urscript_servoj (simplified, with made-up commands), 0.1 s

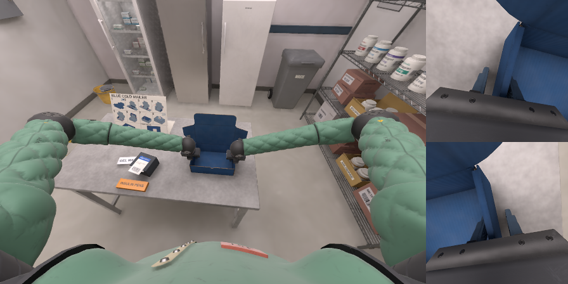R joints 75 39 -116 111 44 -63 95, 666 -139 28, 30 -3 -95, -9 -100 0, 36. L joints 74 39 -114 108 45 -60 83, 689 131 28, 30 -2 -95, -8 -100 0, 35. Torso joints 856. Base. Head 0 49. Camera 146 0 812, 65 0 -76, 0 -100 0
right: servoj([1.3120, 0.6845, -2.0239, 1.9390, 0.7608, -1.0995, 1.6641])
right: rq_move(172)
left: servoj([1.2948, 0.6850, -1.9836, 1.8928, 0.7898, -1.0400, 1.4433])
left: rq_move(173)
set_torso([0.856])
set_base([0.000, 0.000, 0.0000])
set_head([-0.0011, 0.8487])

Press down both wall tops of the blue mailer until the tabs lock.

right: servoj([1.3128, 0.6825, -2.0198, 1.9493, 0.7498, -1.1108, 1.6754])
left: servoj([1.2968, 0.6848, -1.9793, 1.9060, 0.7815, -1.0506, 1.4542])
set_torso([0.858])
set_head([0.0016, 0.8487])
